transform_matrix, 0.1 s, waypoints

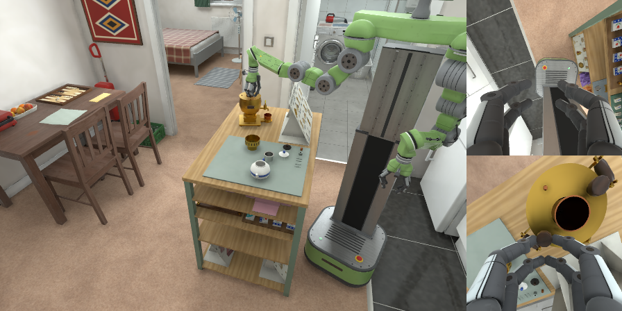R 62 -777 1095, 0 0 -100, -99 10 0, 20, tips 18 -17 146, 18 18 146, -18 7 142, -18 -6 142. L 238 133 936, 0 0 -100, 0 -100 0, 40, tips 18 28 146, 18 -28 146, -18 -28 146, -18 28 146. Base. Camera 1414 152 1794, -63 -51 -58, -62 78 -2
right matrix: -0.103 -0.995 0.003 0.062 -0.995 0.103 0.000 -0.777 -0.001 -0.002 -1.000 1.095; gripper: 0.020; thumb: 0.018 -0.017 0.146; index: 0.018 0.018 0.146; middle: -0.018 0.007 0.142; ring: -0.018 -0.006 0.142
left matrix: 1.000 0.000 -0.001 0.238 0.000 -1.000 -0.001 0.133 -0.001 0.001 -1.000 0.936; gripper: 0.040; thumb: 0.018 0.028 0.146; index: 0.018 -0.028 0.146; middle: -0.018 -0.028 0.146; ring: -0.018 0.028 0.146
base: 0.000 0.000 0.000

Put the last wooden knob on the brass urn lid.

right matrix: -0.103 -0.995 0.003 0.062 -0.995 0.103 0.000 -0.777 0.000 -0.003 -1.000 1.092; gripper: 0.005; thumb: 0.018 -0.006 0.142; index: 0.018 0.002 0.140; middle: -0.018 0.002 0.140; ring: -0.018 -0.002 0.140
left matrix: 1.000 0.000 0.004 0.237 0.000 -1.000 0.006 0.133 0.005 -0.006 -1.000 0.935; index: 0.018 -0.028 0.147; middle: -0.018 -0.028 0.147; ring: -0.018 0.028 0.147
